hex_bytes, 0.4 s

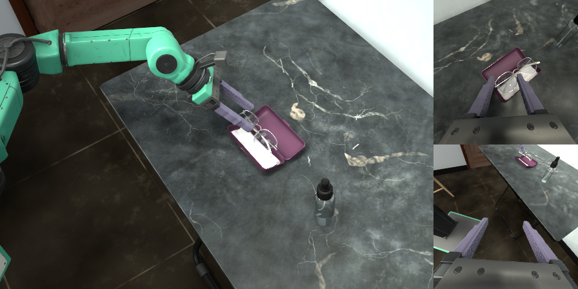R -161 935 256, 4 64 76, 100 -2 -3, 80. L -51 991 844, 64 77 -7, -4 -6 -100, 50. Camera 1064, -9 78 61, 99 12 0

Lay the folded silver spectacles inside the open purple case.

8008008008008008000007138068FB7EC7FA815685
